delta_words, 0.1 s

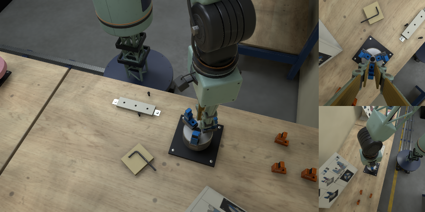R 90 635 349, 0 100 0, -20 0 98, 17. Camera 778, -5 85 53, 100 6 0

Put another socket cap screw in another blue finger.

R left 9 up 45 away 10 ccw 6 open 5
